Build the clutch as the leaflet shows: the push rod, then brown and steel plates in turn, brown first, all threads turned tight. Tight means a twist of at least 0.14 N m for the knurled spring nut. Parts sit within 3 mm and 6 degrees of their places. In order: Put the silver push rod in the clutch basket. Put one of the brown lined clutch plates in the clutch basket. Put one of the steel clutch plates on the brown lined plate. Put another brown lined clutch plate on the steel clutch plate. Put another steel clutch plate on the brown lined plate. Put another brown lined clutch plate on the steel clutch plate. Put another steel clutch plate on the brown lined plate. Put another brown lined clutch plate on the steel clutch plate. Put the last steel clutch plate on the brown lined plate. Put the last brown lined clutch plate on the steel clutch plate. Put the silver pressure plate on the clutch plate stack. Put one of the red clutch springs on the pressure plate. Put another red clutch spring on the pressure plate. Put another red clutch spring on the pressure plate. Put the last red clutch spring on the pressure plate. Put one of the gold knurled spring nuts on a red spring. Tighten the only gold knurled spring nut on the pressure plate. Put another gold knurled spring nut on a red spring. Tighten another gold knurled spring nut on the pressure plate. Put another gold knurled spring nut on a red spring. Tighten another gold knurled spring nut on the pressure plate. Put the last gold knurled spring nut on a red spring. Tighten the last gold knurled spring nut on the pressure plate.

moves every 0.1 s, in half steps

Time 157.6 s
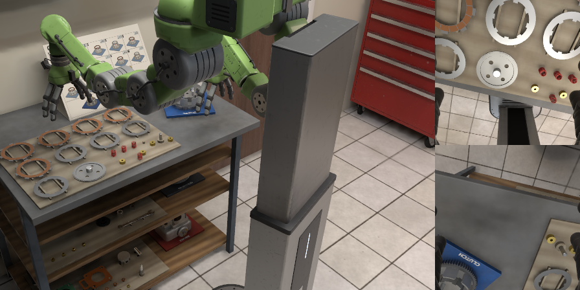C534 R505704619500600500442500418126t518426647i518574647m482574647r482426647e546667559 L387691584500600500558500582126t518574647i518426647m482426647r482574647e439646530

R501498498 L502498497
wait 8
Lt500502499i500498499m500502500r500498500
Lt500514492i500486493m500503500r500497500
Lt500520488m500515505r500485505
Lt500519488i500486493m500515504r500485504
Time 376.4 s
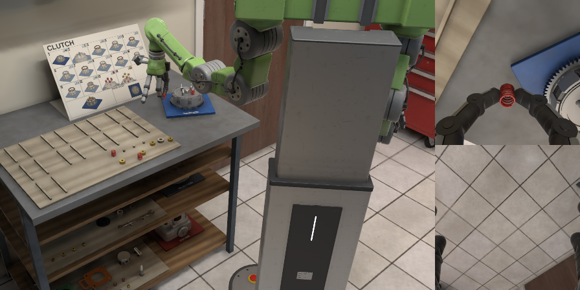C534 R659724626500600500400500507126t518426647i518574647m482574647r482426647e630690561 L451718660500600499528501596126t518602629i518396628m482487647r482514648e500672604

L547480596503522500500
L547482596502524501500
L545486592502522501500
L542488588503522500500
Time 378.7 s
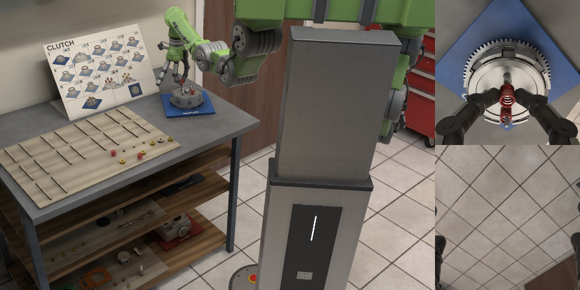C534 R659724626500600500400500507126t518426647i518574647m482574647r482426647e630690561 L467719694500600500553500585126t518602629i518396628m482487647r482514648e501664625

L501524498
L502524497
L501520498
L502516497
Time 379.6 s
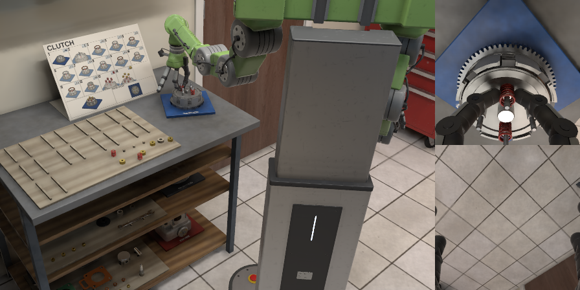C534 R659724626500600500400500507126t518426647i518574647m482574647r482426647e630690561 L467725694500600500553500585126t518602629i518396628m482487647r482514648e502666625

Lm500494499r500506499
Lm500494499r500506499
Lm500492500r500508500
Lm500492500r500508500
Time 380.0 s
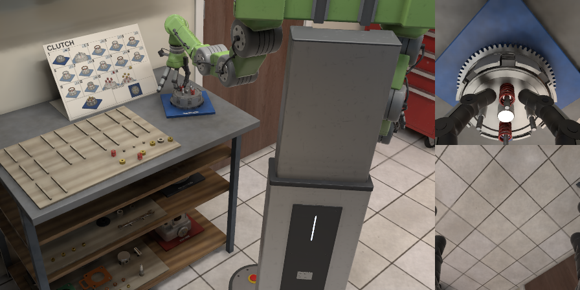C534 R659724626500600500400500507126t518426647i518574647m482574647r482426647e630690561 L467725694500600500553500585126t518602629i518396628m482480646r482520647e502666625

Lr500506500
hold
hold
hold
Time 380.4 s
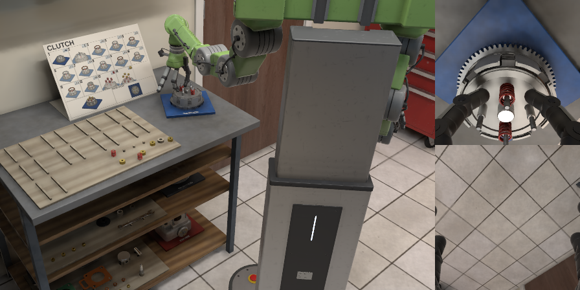C534 R659724626500600500400500507126t518426647i518574647m482574647r482426647e630690561 L467725694500600500553500585126t518603629i518396628m482474646r482526647e502666625

L501480498
L501460496t500499501
L499446494
L496444485499498502500
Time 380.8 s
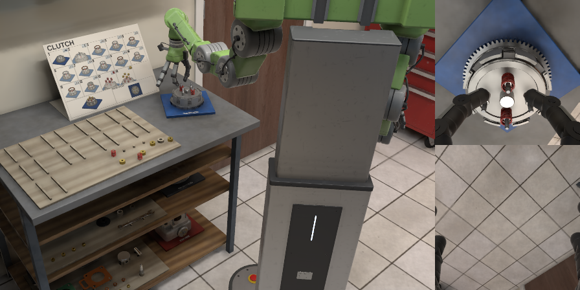C534 R659724626500600500400500507126t518426647i518574647m482574647r482426647e630690561 L467718694500600501553499585126t518602629i518396628m482474646r482526647e502664625

L481448459499492502500
L467456429498486499500
L455470408498482499500
L450480399498480499500
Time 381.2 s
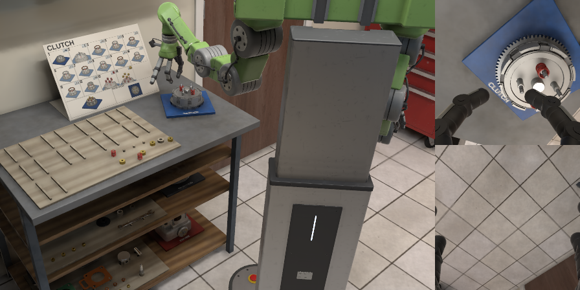C534 R659724626500600500400500507126t518426647i518574647m482574647r482426647e630690561 L459710680500600501544499590126t518602630i518396628m482474646r482526647e500664617

L449490396498480499500
L449492396498480499500
L449496396497480500500
L449500396497478500500
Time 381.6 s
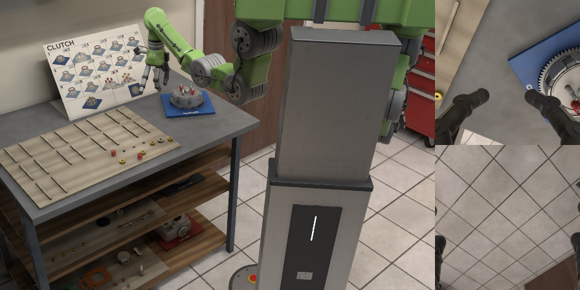C534 R659724626500600500400500507126t518426647i518574647m482574647r482426647e630690561 L450708662500600501533499594126t518602630i518396628m482474646r482526647e499667605

L449502396497478500500
L449502396498480499500
L449504396498480499500
L449506396498480499500
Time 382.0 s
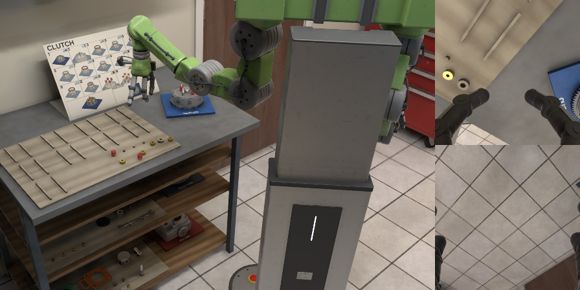C534 R659724626500600500400500507126t518426647i518574647m482574647r482426647e630690561 L439709641500600501519499598126t518602630i518396628m482474646r482526647e497668594

L449506396497480500500
L451508398497480500500
L451510398499480502500
L451514398499480502500
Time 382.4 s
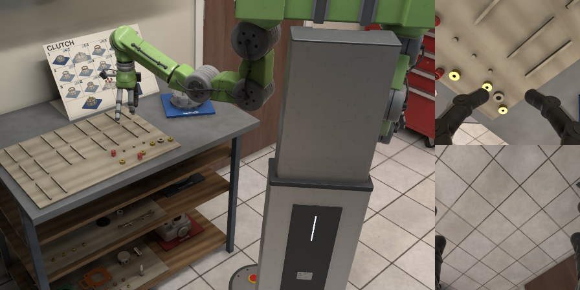C534 R659724626500600500400500507126t518426647i518574647m482574647r482426647e630690561 L429711620500600501504499600126t518602630i518396628m482474646r482526647e495669586

L453518399499480502500
L453522401500480500500
L456530404498482499500
L460538412497482500500
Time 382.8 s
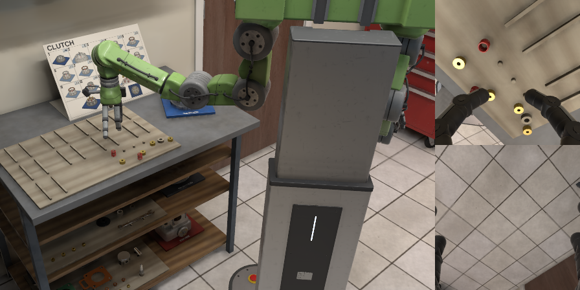C534 R659724626500600500400500507126t518426647i518574647m482574647r482426647e630690561 L418717598501600500489500599126t518602630i518396628m482474646r482526647e490671579

L471546432499484502500
L480548453500486503500
L489542475
L495530489
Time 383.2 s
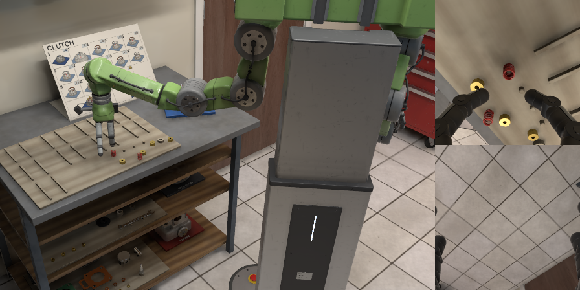C534 R659724626500600500400500507126t518426647i518574647m482574647r482426647e630690561 L413726589500600500481500598126t518602630i518396628m482474646r482526647e488676575

L502516497499500502500
L503506500
hold
hold
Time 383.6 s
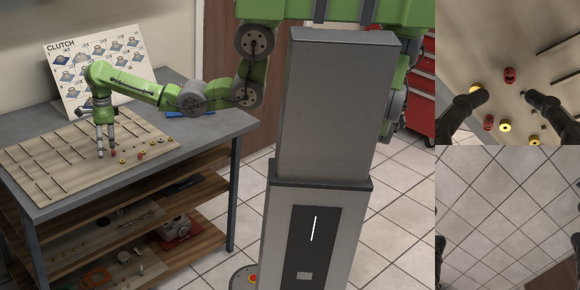C534 R659724626500600500400500507126t518426647i518574647m482574647r482426647e630690561 L413728589500600500481500598126t518602630i518396628m482474646r482526647e488677575

L502512501
L499524504
L499532504
L499528502
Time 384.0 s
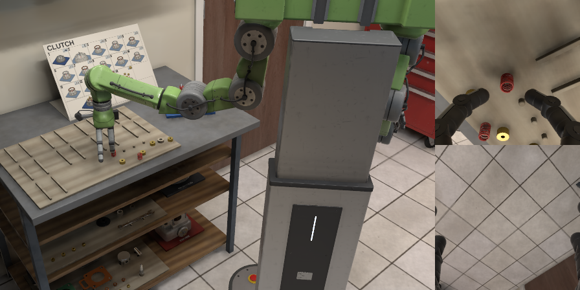C534 R659724626500600500400500507126t518426647i518574647m482574647r482426647e630690561 L413732590500600500481500598126t518602630i518396628m482474646r482526647e488678575

L501526498
L504520498
L504516498
L503514500
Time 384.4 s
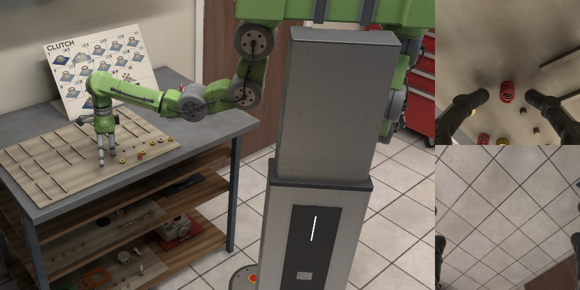C534 R659724626500600500400500507126t518426647i518574647m482574647r482426647e630690561 L413738590500600500481500598126t518602630i518396628m482474646r482526647e488680575

L501508498
L501502498
hold
hold
Lm500507501r500492500
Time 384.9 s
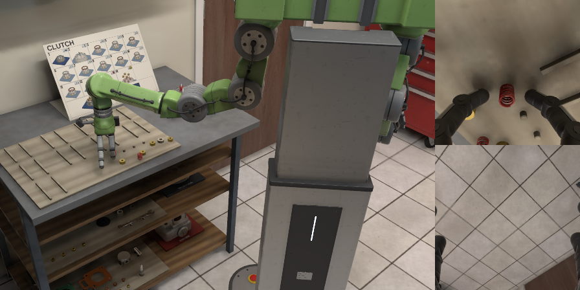C534 R659724626500600500400500507126t518426647i518574647m482574647r482426647e630690561 L413738590500600500481500598126t518602630i518396628m482474646r482526647e488681575

Lm500506502r500493501
Lm500506502r500493501
Lm500508500r500492500
Lm500510499r500491499
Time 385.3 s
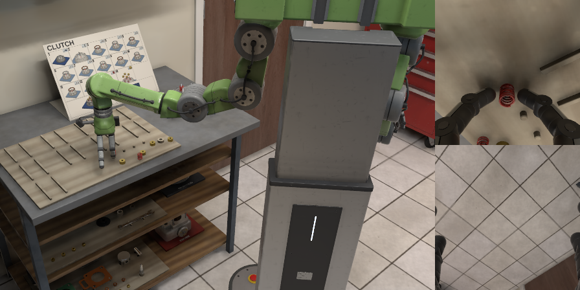C534 R659724626500600500400500507126t518426647i518574647m482574647r482426647e630690561 L413738590500600500481500598126t518602630i518396628m482482648r482517647e488681575

hold
Lm500505499
Lm500507498r500494499
Lt500501499m500510496r500491497
Lm500513495r500489497
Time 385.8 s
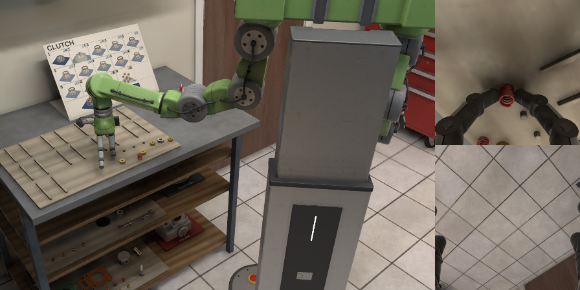C534 R659724626500600500400500507126t518426647i518574647m482574647r482426647e630690561 L413738590500600500481500598126t518602630i518396628m482486648r482514648e488681575

Lm500513495r500488496
Lm500513495r500487495
L501496498
L501482498
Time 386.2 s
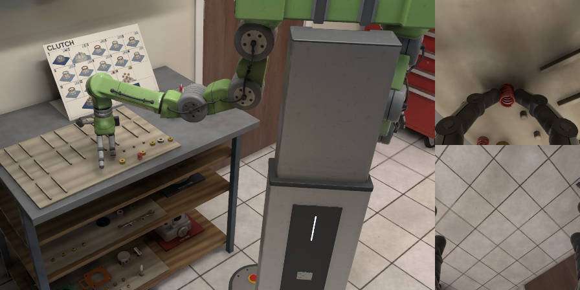C534 R659724626500600500400500507126t518426647i518574647m482574647r482426647e630690561 L413738590500600500481500598126t518602629i518396628m482486647r482514648e488681575

L503466500
L505456504500498500500
L511458513500496500500
L526464536500490500500
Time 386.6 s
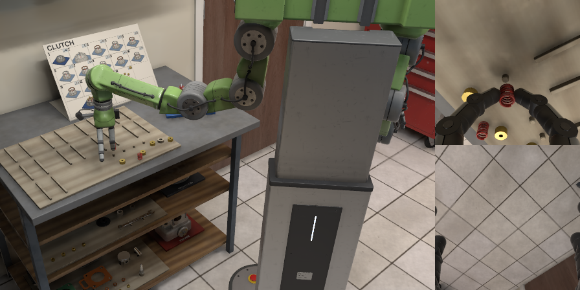C534 R659724626500600500400500507126t518426647i518574647m482574647r482426647e630690561 L413731591499600500480500598126t518602629i518396628m482486647r482514648e489678576

L541474559500482500500
L552478578501478498500
L558480587501478498500
L560482588501476498500
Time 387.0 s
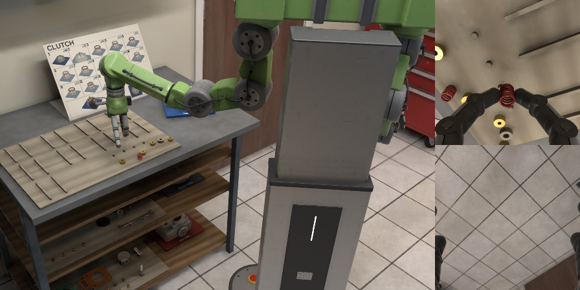C534 R659724626500600500400500507126t518426647i518574647m482574647r482426647e630690561 L422727603499600500468500595126t518602629i518396628m482486647r482514648e495679580

L560482588500476500500
L560484588501476498500
L560484588501476498500
L560482588501476498500
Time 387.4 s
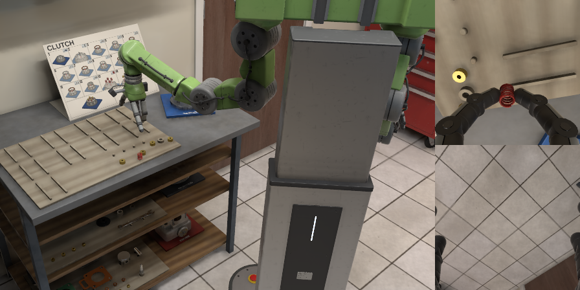C534 R659724626500600500400500507126t518426647i518574647m482574647r482426647e630690561 L435723624499600500450500587126t518602629i518396628m482486647r482514648e500680586

L560482588501476498500
L559482590501476498500
L559482590501476498500
L560482588501478498500
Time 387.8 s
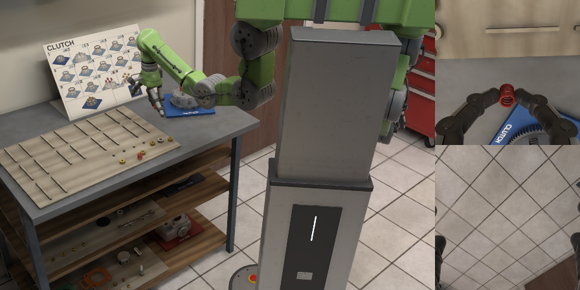C534 R659724626500600500400500507126t518426647i518574647m482574647r482426647e630690561 L447720643500600500436500577126t518602629i518396628m482486647r482514648e502679593

L558482587500478500500
L558482587502476501500e509484546
L558482587503476500500e509480546
L558482584503478500500e509480546
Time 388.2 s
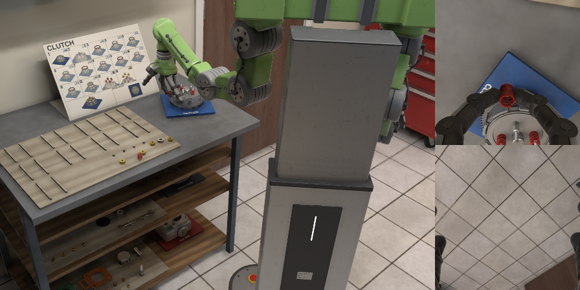C534 R659724626500600500400500507126t518426647i518574647m482574647r482426647e630690561 L458717659499600499426500567126t518602629i518396628m482486647r482514648e504676603

L554484579501480498500
L545486567501482498500
L537490554503486500500
L525500533503490500500
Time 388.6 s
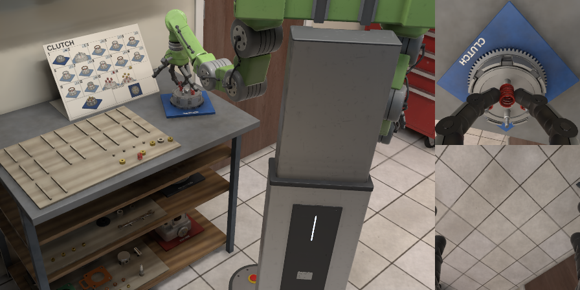C534 R659724626500600500400500507126t518426647i518574647m482574647r482426647e630690561 L469714676500600499416501555126t518602629i518396628m482486647r482514648e505673612

L513506517
L506504505
hold
L501498498
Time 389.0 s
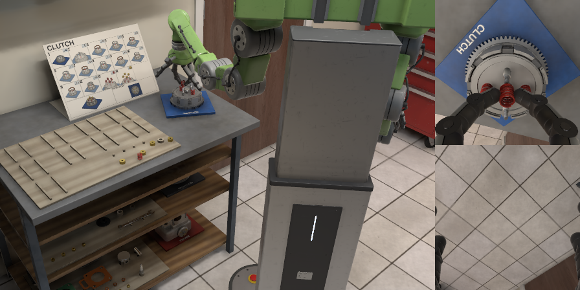C534 R659724626500600500400500507126t518426647i518574647m482574647r482426647e630690561 L471715678500600500415500553126t518602629i518396628m482486647r482514648e506674613

hold
L500500497
L501508496500500503500
L501518496
L501524496
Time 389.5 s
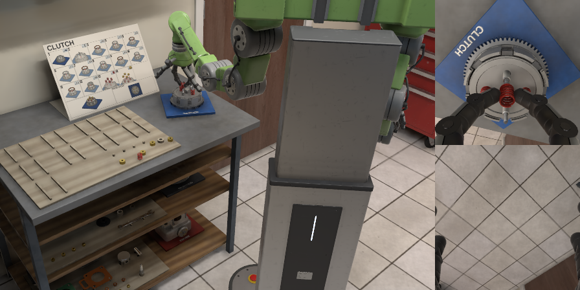C534 R659724626500600500400500507126t518426647i518574647m482574647r482426647e630690561 L470717678499600500415499553126t518602629i518396628m482486647r482514648e506675613

L500524497
L501524498
L501524498
L501520498
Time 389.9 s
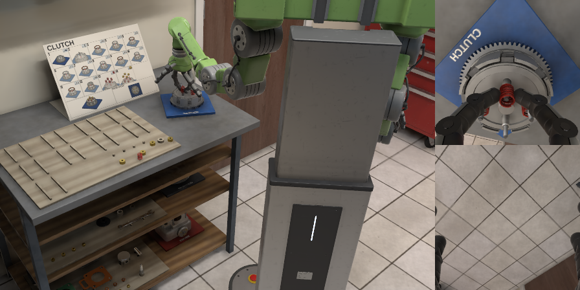C534 R659724626500600500400500507126t518426647i518574647m482574647r482426647e630690561 L470722678499600500415499553126t518602629i518396628m482486647r482514648e507678612

L500516497
L501508498502500501500
hold
hold
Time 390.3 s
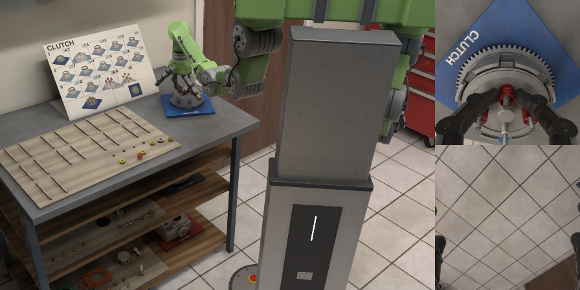C534 R659724626500600500400500507126t518426647i518574647m482574647r482426647e630690561 L470725678499600501415499553126t518602629i518396628m482486647r482514648e507679612

hold
Lm500493499r500507499
Lm500494499r500506499
Lm500494499r500506499
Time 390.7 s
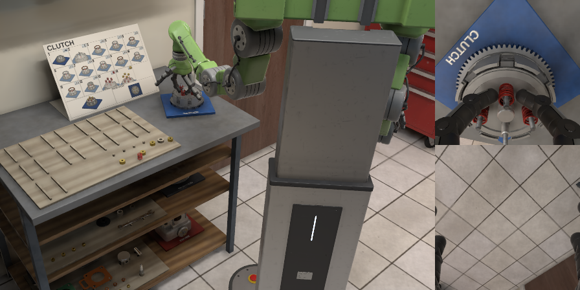C534 R659724626500600500400500507126t518426647i518574647m482574647r482426647e630690561 L470725678499600501415499553126t518602629i518396628m482482646r482518647e507679612

Lm500492500r500508500
Lm500492500r500508500
hold
Lm500497500r500503500
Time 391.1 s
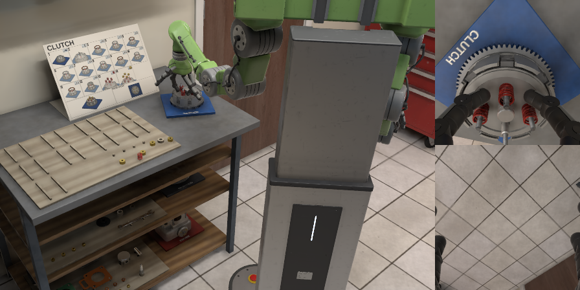C534 R659724626500600500400500507126t518426647i518574647m482574647r482426647e630690561 L470725678499600501415499553126t518602629i518396628m482475646r482525647e507679612

hold
hold
L500480497
L500462497498500499500t500499501
L497456488
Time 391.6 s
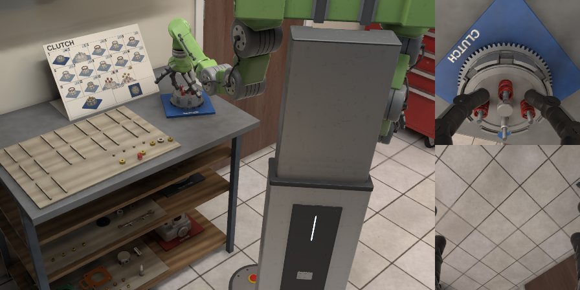C534 R659724626500600500400500507126t518426647i518574647m482574647r482426647e630690561 L470722678499600500415499553126t518602629i518396628m482474646r482526647e507678612

L493464475
L486480445
L476496418
L470506399498502499500
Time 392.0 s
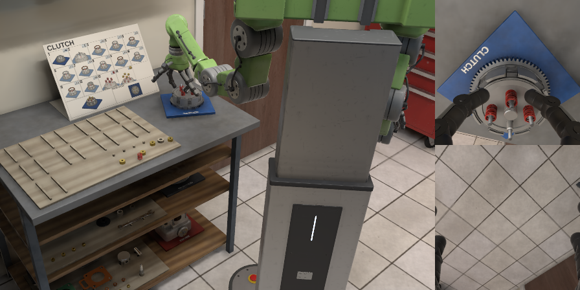C534 R659724626500600500400500507126t518426647i518574647m482574647r482426647e630690561 L467717668499600500415499553126t518602630i518396628m482474646r482526647e507677606

L468508395
L469510393
L469514393498502499500
L468514395
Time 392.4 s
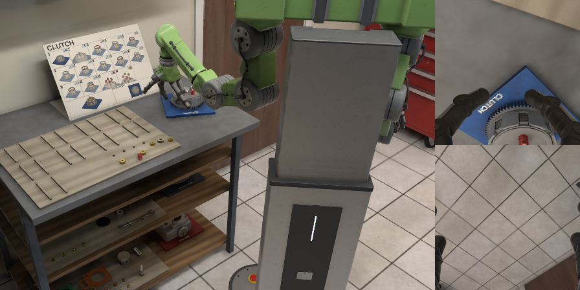C534 R659724626500600500400500507126t518426647i518574647m482574647r482426647e630690561 L461719650500600500416499554126t518602630i518396628m482474646r482526647e509681592

L466514394
Re500502500 L466512394e518498449
L466514394499502502500
L466514394
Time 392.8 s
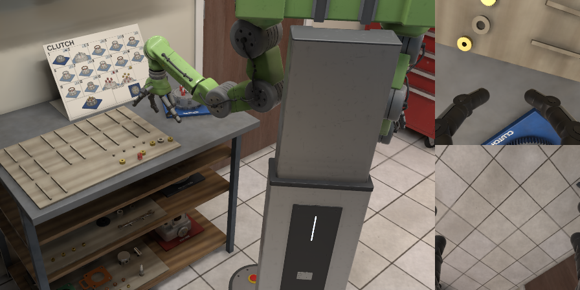C534 R659724626500600500400500507126t518426647i518574647m482574647r482426647e630690561 L453722626500600501416499555126t518602630i518396628m482474646r482526647e512681581

L466514394
L465510395497502500500
L466512396
L465512398
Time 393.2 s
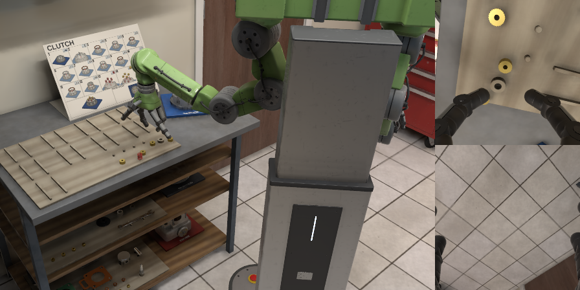C534 R659724626500600500400500507126t518426647i518574647m482574647r482426647e630690561 L447724607500600501417500556126t518602630i518396628m482474646r482526647e514682575

L469512403
L474510417
L478508432
L484506451
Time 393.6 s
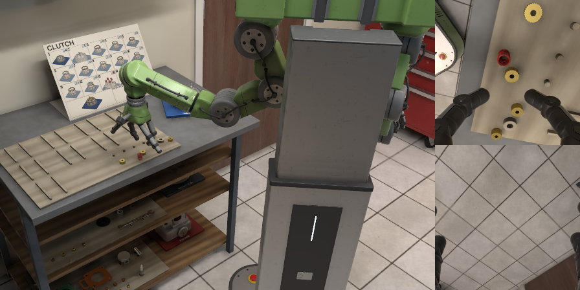C534 R659724626500600500400500507126t518426647i518574647m482574647r482426647e630690561 L441727589500600500417500556126t518602630i518396628m482474646r482526647e513682571

L489506467
L496504482
hold
hold
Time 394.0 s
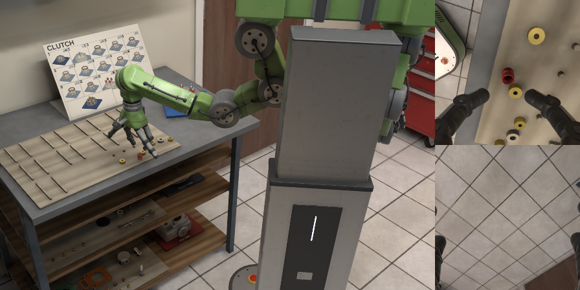C534 R659724626500600500400500507126t518426647i518574647m482574647r482426647e630690561 L438728583500600500417500556126t518602630i518396628m482474646r482526647e513682570

hold
hold
hold
L500500500
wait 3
L500512500
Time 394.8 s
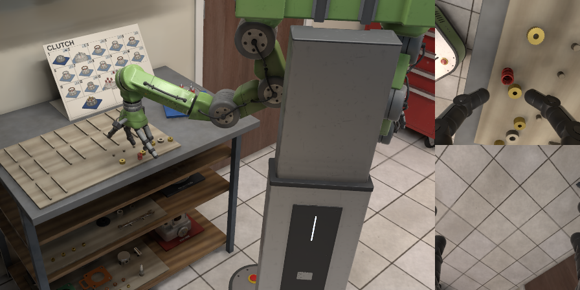C534 R659724626500600500400500507126t518426647i518574647m482574647r482426647e630690561 L438728583500600500417500556126t518602630i518396628m482474646r482526647e512682570

L500526500501500498500
L500532500
L501530498
L501526498
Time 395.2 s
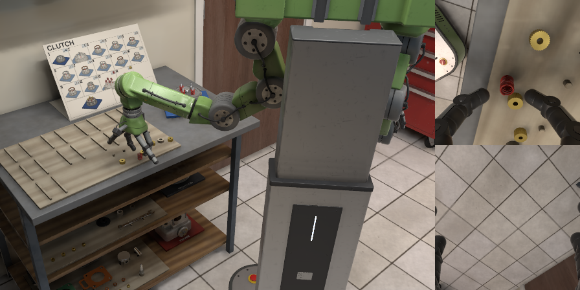C534 R659724626500600500400500507126t518426647i518574647m482574647r482426647e630690561 L438735583501600500417501556126t518602630i518396628m482474646r482526647e512685570

L501520498
L501516498
L503514500
L501508498
